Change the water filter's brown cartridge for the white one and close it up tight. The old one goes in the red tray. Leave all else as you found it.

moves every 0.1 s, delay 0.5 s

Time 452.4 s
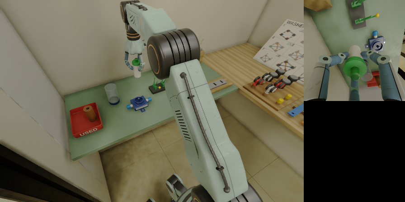C547 R482599404500600500469500405031t500477646i522513646m481511646e514537323

R502528485
R501525494
R500518498
R500509500t500512495i484492493m516490492
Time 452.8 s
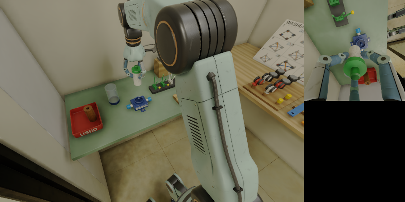C547 R484601383500600501469501405031t500477646i522513646m481511646e518522305

Rt500510496i487493495m513491494
R500500500
hold
hold
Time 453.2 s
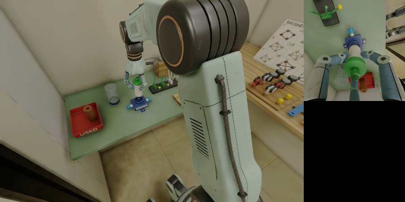C547 R484612379500600500469500405031t500477646i522513646m481511646e518522304

R500504500
R500509500
R500511500
R499509500
R499509500
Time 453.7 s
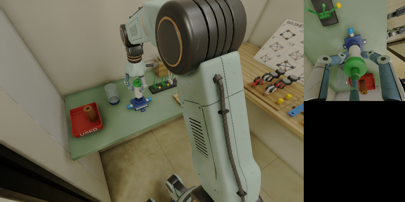C547 R484613379500600500469500405031t500477646i522513646m481511647e517522304

R500509500
R501509500
R500510500
R500510500
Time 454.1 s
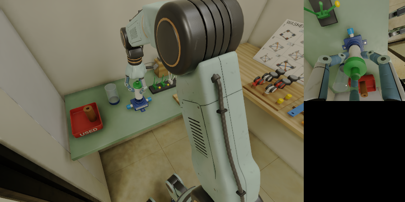C547 R484616379500600500469500405031t500477646i522513646m481511647e517523306

R500508500
R500505500
hold
Rt500511495i485492493m516491492
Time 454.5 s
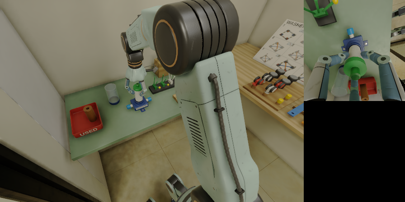C547 R484620379500600500469500405031t500477646i522513646m481511647e516524307

Rt500513495i483491493m518490491
Rt500510496i487492494m514492493
R500501500t500503499i495497499m505497499
R500500500t500499500i501501500m499500500
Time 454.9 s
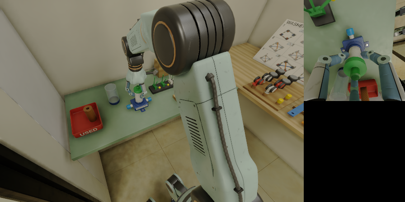C547 R484623379500600500469500405032t500477646i522513646m481512647e516524308

Rt500497500i503502500m497502500
Rt500495500i504503500m496502500
Rt500483500i515509500m483510499
R500499500t500482500i514508500m483510499
R500493500t500487500i510505500m487507500
R500486500t500495500
R500478500i501500500
R500471500
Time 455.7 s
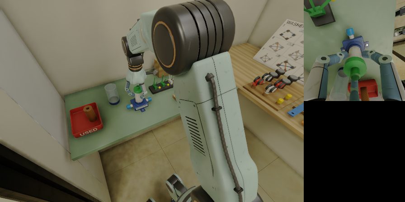C547 R484623379500600500469500405047t500469647i528517646m474515647e516524307

R500468500
R498468501t500497500i503502500m497502500
R489472502
R478478504
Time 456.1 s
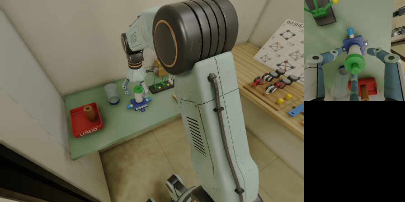C547 R484617379500600500469500405072t500456647i538522646m462522647e517523306

R463488507
R452497508
R446501509
R448502509
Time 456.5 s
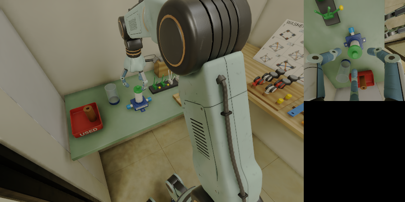C547 R482604380500600500469500405076t500454647i540523646m460523647e517521303

R458507507
R469512505
R483515503
R494514502
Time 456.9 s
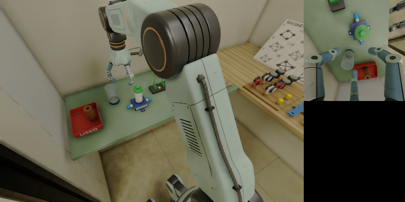C547 R463600383501600500469500405078t500453647i541524646m459524647e509529310

R499509500
hold
hold
hold
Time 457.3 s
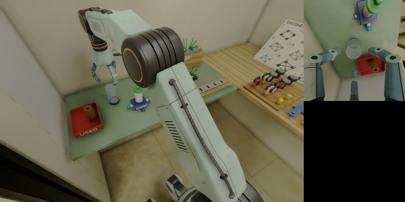C547 R449605386501600500469500405078t500453647i541524646m459524647e500539316

hold
R500505500
R500511500
R500518500
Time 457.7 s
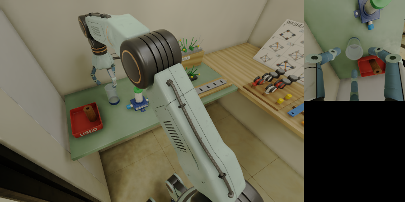C547 R449607386500600500469500405078t500453647i541524646m459524647e500539316

R500523499t500505500i496497500m504497500
R499525499
R499524500t500505500i496497500m504497500
R500520500t500505500i496498500m505498500
R501514500t500505500i496498500m505498500
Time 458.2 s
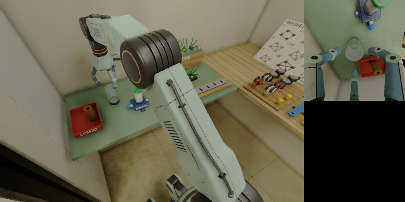C547 R449610386500600500469500405078t500453647i541524646m459524647e500539317

R501507500t500505500i496498500m505497500
Rt500505500i496498500m505497500
Rt500505500i496498500m505497500
Rt500501500i496498500m505497500
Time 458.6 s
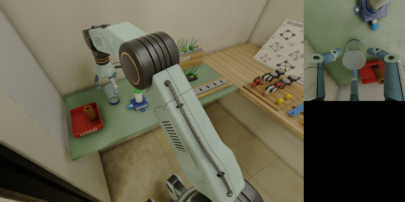C547 R448621385500600500469500405068t500459647i537521646m463521647e499541318

Rt500499500i496498500m501500499
Rt500508498i491495498m510494497
Rt500526490i472484487m529483485
Rt500539480i458476471m544474469
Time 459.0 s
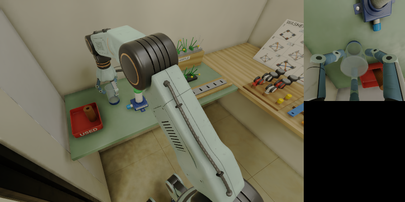C547 R449623386500600500469500405057t500464647i532519647m468518647e499541318

R500499500t500541476i454474464m548472462
R500494500t500540477
R500487500t500539478m547471463
R500476500
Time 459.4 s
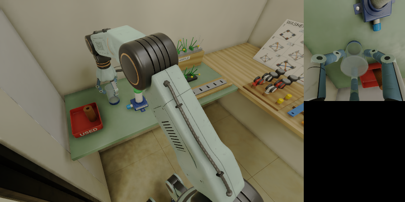C547 R449623386500600500469500405053t500466647i530517647m470518647e499541318

R500466500
R500457500
R500451500
R502450500500499500500
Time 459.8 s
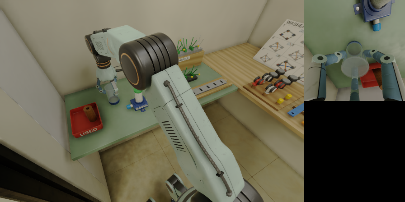C547 R449622385500600500469500405050t500469645i529517646m471519646e499541317

R507452499500497500500
R518460497500493500500
R530469495499489500500
R541482493499485500500t500538479m546470463
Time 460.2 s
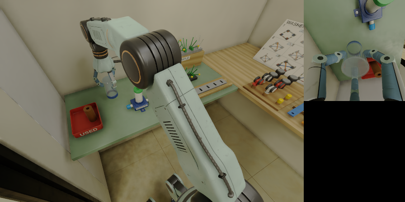C547 R449606385500600500469500405050t500469645i529517646m471519646e500538316

R547492492500482500500
R548497492500481500500
R547499492500482500500
R538503494500485500500
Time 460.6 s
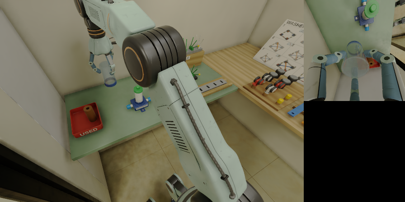C547 R454587384500600500476500403050t500469645i529517646m471519646e505533313

R528506495500489499500
R515509497500494499500
R506510499
R501506500i454475465
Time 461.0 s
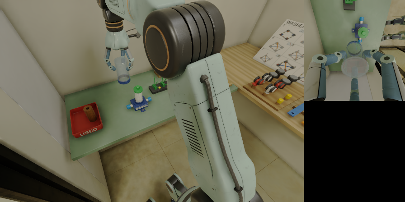C547 R474583381500600500503500400050t500469645i529517646m471518646e516522304

R500502500
hold
hold
hold
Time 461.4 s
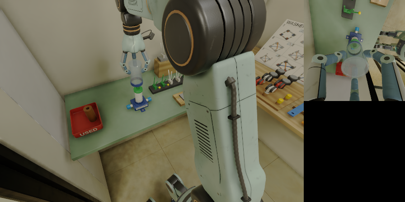C547 R485587379500600500516500401050t500469645i529517646m471518646e520519300

R499504500
R500509500
R500512500
R500512500
R500511500
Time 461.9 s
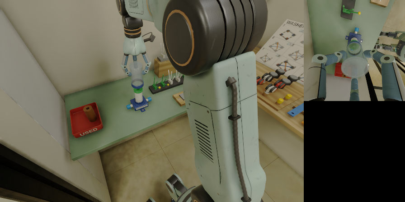C547 R485588379500600500516500401050t500469645i528517646m471518646e520519300

R500511500
R500513500
R500516500
R500520500
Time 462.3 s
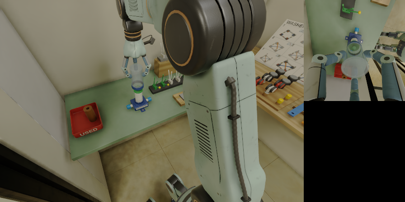C547 R485592379500600500516500401050t500469645i528517646m471518646e520519301

R500524500
R500525500
R500524500
R500519500
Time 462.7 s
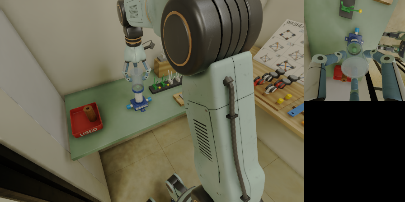C547 R485597379500600500516500401050t500469645i528517646m471518646e519520301

R501513499
R501509499
R500507500
R500504500
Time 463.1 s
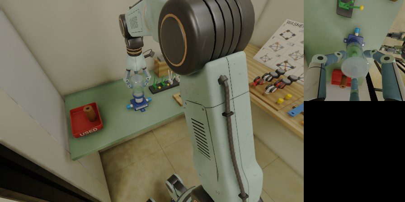C547 R485608379500600500516500401050t500469645i528517646m471518646e518521303

R500501500
hold
hold
R500501500500511500500
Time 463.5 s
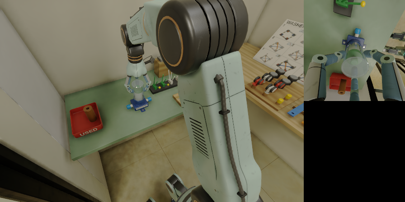C547 R485614379500600500516500401050t500469645i528517646m470518646e518522305

R501501500500525500500
R501500499500540500500
R500501499500551500500
R500501499500555500500
R500501499500557499500
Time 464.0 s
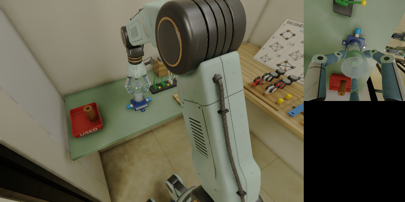C547 R485614379500600500514500401050t500468645i528517645m470517646e517522305

R499501499500557499500
R499501499500557500500
R499501499500557500500
R498501500500556499500
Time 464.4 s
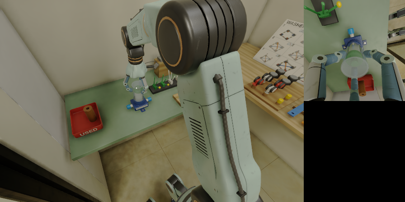C547 R485614379500600500452500412050t500468645i528517645m470517646e518522304

R498501500500558499500
R498501500500558500500
R498501501500557500500
R498501501499557500500
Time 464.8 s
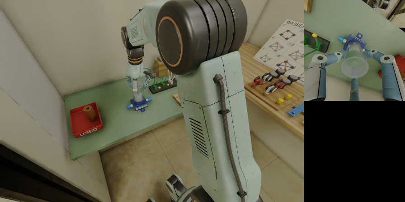C547 R485614379499600500402500479050t500468645i528517645m470517646e518522304

R498501502499558500500
R499501502500557499500
R499501502500557499500
R499501502500557500500
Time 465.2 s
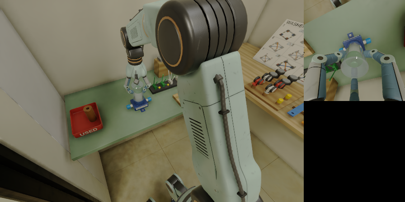C547 R484614378500600500420499560050t500468645i528517645m470517646e517522304

R500501502500557500500
R500501502500557500500
R500501502500557500500
R501501502500557500500
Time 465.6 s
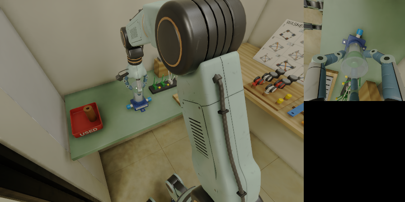C547 R484615379500600500494500600050t500468645i528517645m470517646e517522305

R501501502500557500500
R501501502500557500500
R501501501500557500500
R502501501500557500500
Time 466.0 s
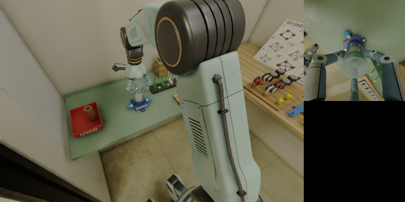C547 R484615379500600500571500570050t500468645i528517645m470517646e517522305

R502501501500557500500
R501501500500553500500
R501501500500533500500
R501501500500513500500
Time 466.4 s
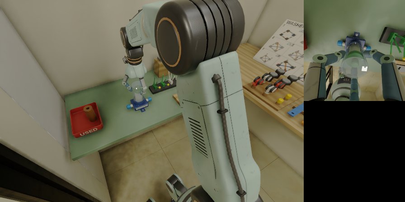C547 R484615379500600500600500492050t500468645i528517645m470517646e517522305

hold
hold
R500500500500498500500t499530486i464479477m540477476
R500500499500496500500t500511497i486492495m515491495
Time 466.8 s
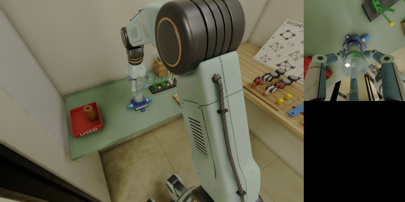C547 R484615379500600500565500424050t500468645i528517645m470517646e517522305

R500500499500494500500t500499500i501500500m499500500
R500500499500490500500t500497500i502501500m498501500
R499500500500471500500t500496500i504502500m497503500
R499500500500451500500t500494500i506503500m496504500
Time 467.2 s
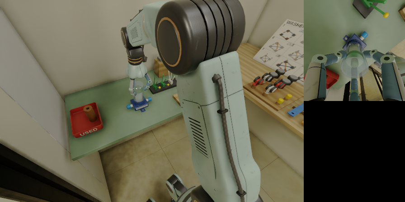C547 R485615379500600500560500420050t500468645i527517645m470517646e517522305

R500500500500442501500i507503501
R500500500500441501500i504502501m498501500
R500500500500441500500t500499501i501500501
R500500500500441500500t500499501
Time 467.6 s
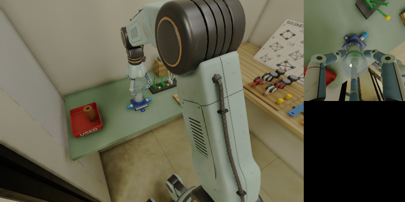C547 R484615379500600500571500430056t500464646i530518646m467518647e517522305

R500500500500440501500
R500500500500441501500
R500500500500441500500
R500500500500440500500
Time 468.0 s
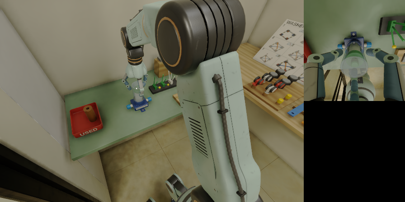C547 R484615379500600500600500508067t500459646i536521647m464521647e517522305

R500500500500441500500
R500500500500441500500
R500500500500441500500
R500500500499440501500
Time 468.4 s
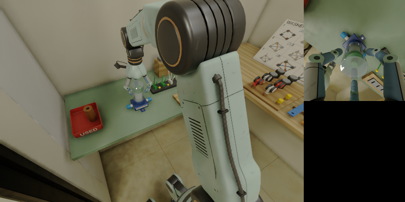C547 R484615379500600500556500583067t500458647i536521647m464521647e517522305

R500500500499440500500
R500500500500440500500
R500500500500440501500
R500500500500441501500t500505500i495497500m504498500
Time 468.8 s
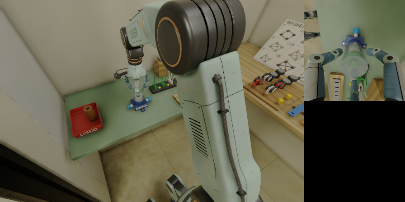C547 R484615379500600500470500596067t500458647i536521647m464521647e517522305

R500500500500441500500
R500500500500445500500t500505500i495497500m504498500
R500500500500466500500t500506500i495497500m504498500
R500500500500488500500t500506500i499499500m504497500
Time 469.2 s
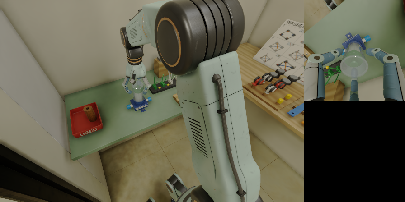C547 R484615379500600500407500536067t500458647i536521647m464521647e517522305

Rt500501500m504497500
R500500501500502500500t500509497i489493496m510495497
R500500500500511500500t500525490i469481484m529484486
R500500500500524500500t500539480i455473468m543475470
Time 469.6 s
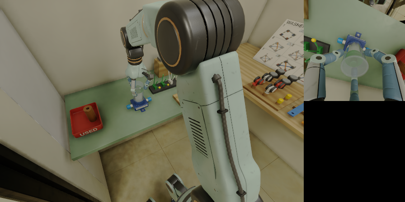C547 R484615379500600500410500456057t500464647i531518647m468519647e517522305

R500500500500540500500t500542476i452472462m546473464
R500499500500552500500
R500499500500556500500m545474465
R499499500500557499500t500540477
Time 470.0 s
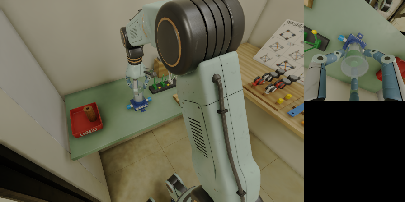C547 R484615379500600500411500455053t500466647i530518647m471518646e517522305

R499499500500558499500
R499499500500558499500
R499499500500558500500
R499499501500558500500
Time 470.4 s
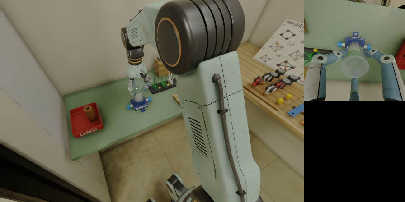C547 R484615379500600500401500517050t500468646i529517646m472517646e517522305

R499499501500558499500
R499499501500557499500
R499499501500558499500
R500499501500558500500
